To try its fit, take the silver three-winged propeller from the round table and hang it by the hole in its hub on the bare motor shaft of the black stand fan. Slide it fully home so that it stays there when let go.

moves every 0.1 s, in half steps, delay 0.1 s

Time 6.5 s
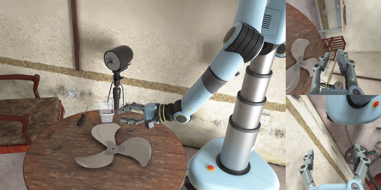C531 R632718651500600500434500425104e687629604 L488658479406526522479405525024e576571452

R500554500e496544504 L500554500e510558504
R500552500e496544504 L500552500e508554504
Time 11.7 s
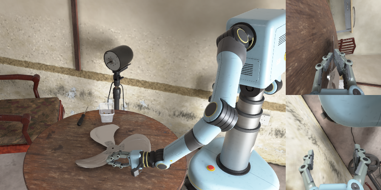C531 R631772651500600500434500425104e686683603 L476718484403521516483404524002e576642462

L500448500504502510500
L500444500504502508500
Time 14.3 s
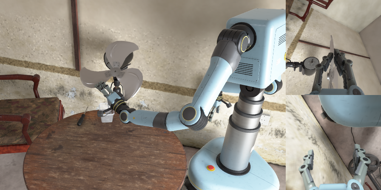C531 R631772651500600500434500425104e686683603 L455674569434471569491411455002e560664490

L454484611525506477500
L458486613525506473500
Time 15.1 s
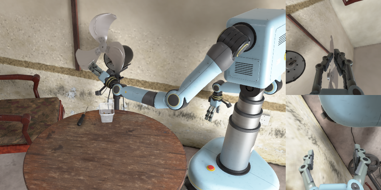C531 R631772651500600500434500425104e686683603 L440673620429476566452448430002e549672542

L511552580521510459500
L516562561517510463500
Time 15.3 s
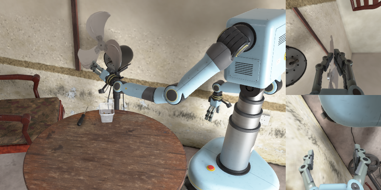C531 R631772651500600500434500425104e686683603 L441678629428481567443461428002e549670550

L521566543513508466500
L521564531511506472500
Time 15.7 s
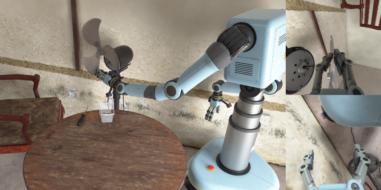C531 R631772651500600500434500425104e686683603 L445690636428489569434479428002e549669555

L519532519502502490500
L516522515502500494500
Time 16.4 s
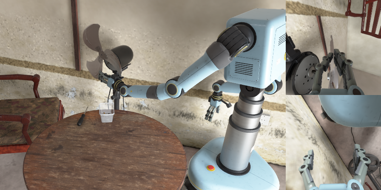C531 R631772651500600500434500425104e686683603 L448697640428493569432485428002e551669559

hold
L500496498
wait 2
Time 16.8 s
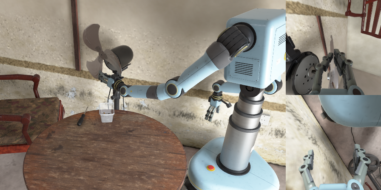C531 R631772651500600500434500425104e686683603 L448697639428493569432485428002e551669559

L500496500
hold
L500498500
R502510498e500510498 L502510498500502500500e502514496
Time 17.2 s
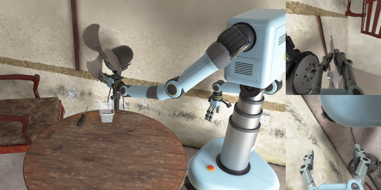C531 R631772651500600500434500425104e686683603 L448697639428493569432485428002e551669559

R504528498e500526498 L502530498e502536494
R504544498500500498500e498540500 L502550498e502552496
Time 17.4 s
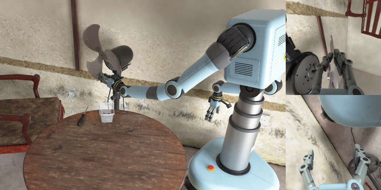C531 R632774651500600500434500425104e686684603 L449698639429494570432485429002e551670559

R502550500e496544502 L500552500e502554500
R500548500e496542502 L500546500e502554498
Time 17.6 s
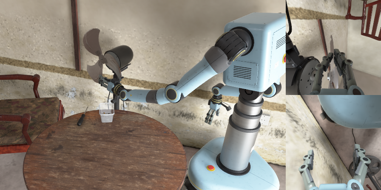C531 R632780651501600500434501425104e686688603 L449705639429494570431485429002e551675559

R498540500e498540500 L500536500e504556494
R496526502500500502500e500536498 L500518502e508554490
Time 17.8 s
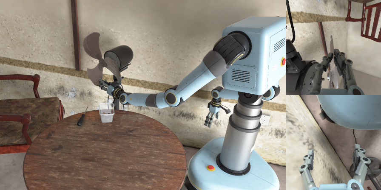C531 R632786651501600500434501425104e686695604 L449711639429494570431485429002e551684558

R496510504 L500500502
R498500502 L500492500
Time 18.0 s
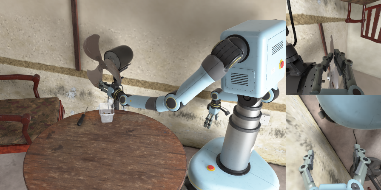C531 R632787651501600500434500425104e686697603 L448712639429494570431485429002e551687558

hold
hold
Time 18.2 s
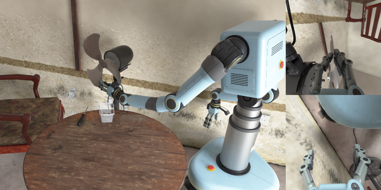C531 R631787651500600500434500425104e686697604 L448710639429493570431485429002e552688557

hold
L502498500
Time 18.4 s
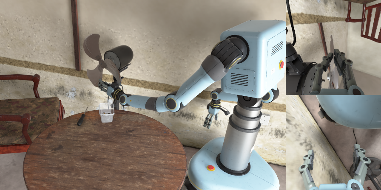C531 R631787651500600500434500425104e686697604 L448711639429493570431485429002e551688557

L506500498502498500500
L510500494502496500500
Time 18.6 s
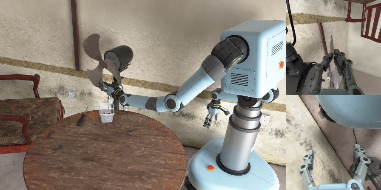C531 R631787651500600500434500425104e686697604 L448711639429493570432485429002e552688557

L512500494502494500500
L512496494502494502500
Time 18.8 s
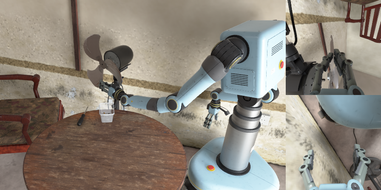C531 R631787651500600500434500425104e686697604 L450711639427493568433486427002e554689556

L512500494
L510500494502496502500
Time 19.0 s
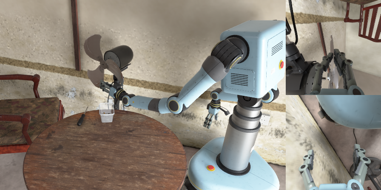C531 R631787651501600500434500425104e686697604 L451711638426492567434486426002e555690556

L510500496502494502500
L510500498502492500500
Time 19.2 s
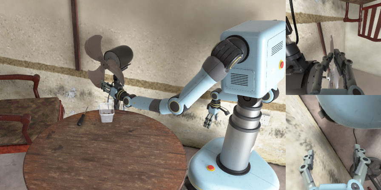C531 R631787651501600500434500425104e686697604 L452711638425492566436486425002e556691556

L508498498502492500500
L506498498504492502500
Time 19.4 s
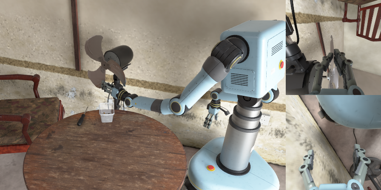C531 R631787651501600500434500425104e686697604 L453712638423492563438487423002e558691556

L506498500504492502500
L506498502502494502500
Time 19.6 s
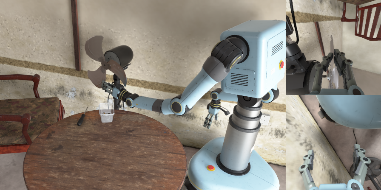C531 R631787651501600500434500425104e686697604 L454712637421490560441487420002e559692557

L506496504
L504498506
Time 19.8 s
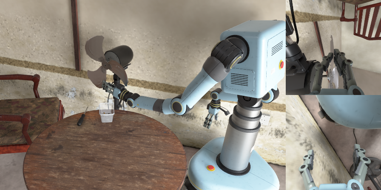C531 R631787651501600500434500425104e686697604 L454712638420489559442487420002e560692557

L504498508
L506496508
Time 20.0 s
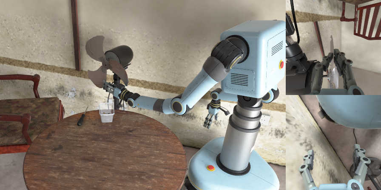C531 R631787651501600500434500425104e686697604 L454712638420489559442487420002e560692558

L508496506
L508496508
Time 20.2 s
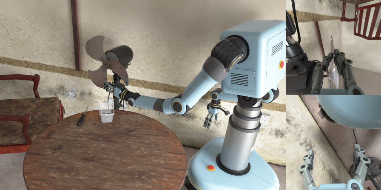C531 R631787651501600500434500425104e686697604 L455711639420489559442487420002e560692558

L508498508
L508498508
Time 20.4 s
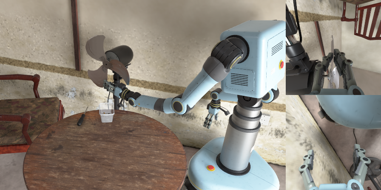C531 R631787651501600500434500425104e686697604 L456711640420490559442487420002e561692559

L508498508
L506498508
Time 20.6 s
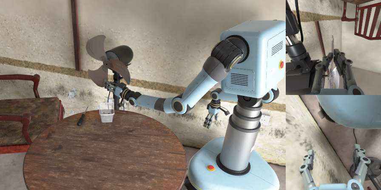C531 R631787651501600500434500425104e686697604 L456711641420489559442487420002e561692560

L506498508
L508496510
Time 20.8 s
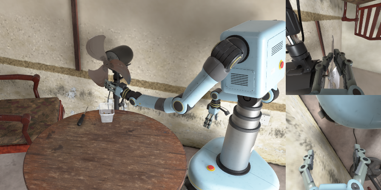C531 R631787651501600500434500425104e686697604 L457711642420489559442488419002e561692560

L510496512498500502500
L498496498500500502500
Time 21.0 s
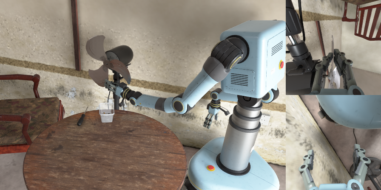C531 R631787651501600500434500425104e686697604 L457712642420490559442489419003e562692560

hold
hold
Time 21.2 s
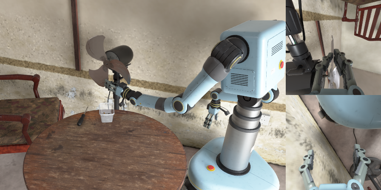C531 R631787651501600500434500425104e686697604 L457711642420489559442489419002e562692561

L502498500498500502500
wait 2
L502496500496502504500
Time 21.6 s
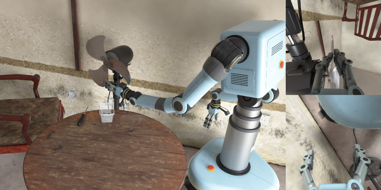C531 R631787651501600500434500425104e686697604 L457711642420489559442489419002e561692560

L500496500496504504500
L498496500496504504500
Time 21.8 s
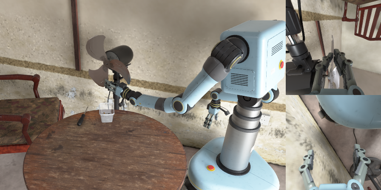C531 R631787651501600500434500425104e686697604 L457711642420489559442489420002e561692560

L498496502496506506500
L500496502498506504500
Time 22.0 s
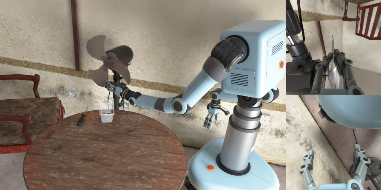C531 R631787651501600500434500425104e686697604 L457711642421489561441487421002e561692560

L502498504498504502500
L504498506
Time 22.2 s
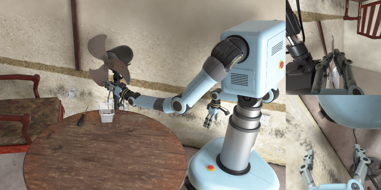C531 R631787651501600500434500425104e686697604 L456711642423489563439485422002e560691559

L506498508500502500500
L506498508
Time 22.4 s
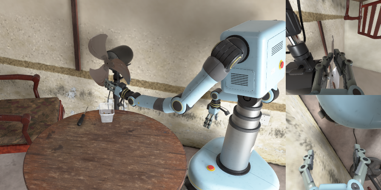C531 R631787651501600500434500425104e686697604 L457711643423489563439484423002e560691560

L506498508
L506498508
